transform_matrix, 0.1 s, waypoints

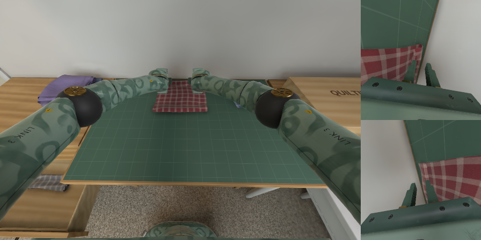R 798 -82 841, 82 0 -57, -57 1 -82, 24. L 797 86 841, 82 -1 -57, 57 -1 82, 24. Base. Head 0 52. Camera 178 0 1281, 62 0 -78, 0 -100 0
right matrix: -0.006 -0.570 0.822 0.798 -1.000 0.006 -0.004 -0.082 -0.003 -0.822 -0.570 0.841; gripper: 0.024
left matrix: 0.013 0.573 0.819 0.797 1.000 -0.011 -0.008 0.086 0.005 0.819 -0.573 0.841; gripper: 0.024
base: 0.000 0.000 0.000
head: 0.002 0.901

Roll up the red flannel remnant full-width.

right matrix: -0.007 -0.568 0.823 0.793 -1.000 0.007 -0.004 -0.084 -0.003 -0.823 -0.568 0.851; gripper: 0.027
left matrix: 0.013 0.571 0.821 0.792 1.000 -0.011 -0.008 0.088 0.005 0.821 -0.571 0.851; gripper: 0.027
head: 0.002 0.902
